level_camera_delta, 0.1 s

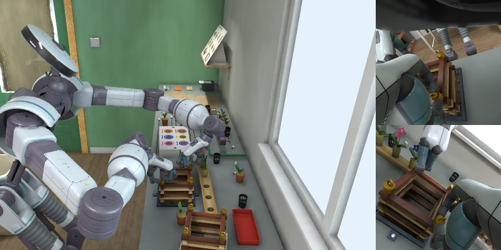R -87 858 1202, -1 100 1, 99 1 12, 7, tips 24 39 132, 27 77 135, 9 56 78. L 36 858 1340, 0 100 -1, 90 0 44, 8, tips 24 -38 133, 27 -76 135, 9 -56 78. Base. Camera 976, 1 42 91, 100 -3 0

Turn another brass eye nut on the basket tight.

R500500501498534499493t502512496i502489494m500500500 L499500500502532500492t501490496i501510495m500501501 B500500500
